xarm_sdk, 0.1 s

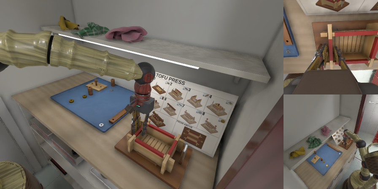R 615 -283 88, -1 -2 -100, 18 -98 2, 24. Base. Camera 278 -572 554, 64 56 -52, 69 -72 6
arm.set_servo_cartesian([615.0, -282.7, 88.1, 178.8, 0.8, 10.3])
arm.set_gripper_position(155)
base.move(0.0, 0.0, 0.0)

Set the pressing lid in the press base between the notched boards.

arm.set_servo_cartesian([615.1, -282.5, 110.6, 178.9, 0.7, 10.3])
